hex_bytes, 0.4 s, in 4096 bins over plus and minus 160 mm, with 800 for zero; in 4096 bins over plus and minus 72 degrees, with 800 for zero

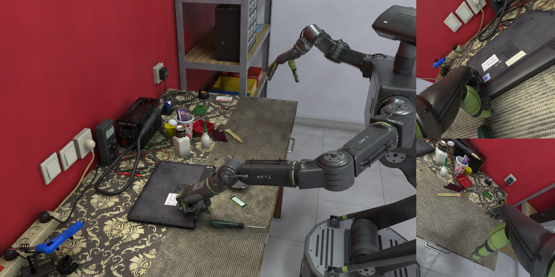R 311 661 1585, 0 100 0, -96 0 29, 96, tips 15 -12 123, 21 106 124, 4 106 125, -13 107 122, -28 104 102. L -68 861 967, -10 100 2, 97 10 -22, 25, tips 16 -19 106, 16 -75 108, 6 -43 74, -10 -40 66, -22 -39 60. Camera 880, -1 52 86, 100 2 0

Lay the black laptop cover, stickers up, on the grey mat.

80080080080080080000080080080080080080080080080080080080080080080080080B842800800800BCE800800800800800800800800800800800800800800800
